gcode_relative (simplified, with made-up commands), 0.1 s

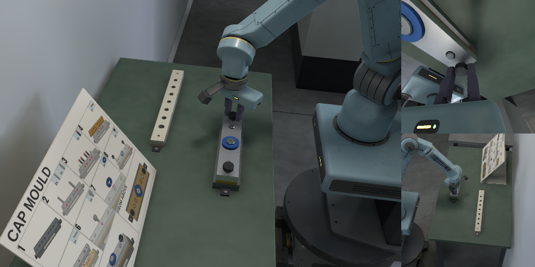R 460 144 74, 0 0 -100, 85 -53 0, 24. Camera 470 983 724, 6 -75 -66, -99 -12 5

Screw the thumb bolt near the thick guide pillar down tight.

G91 G1 X-2.1 Y-2.2 Z0.0 A-0.1 B-0.1 C-12.0 S0.0
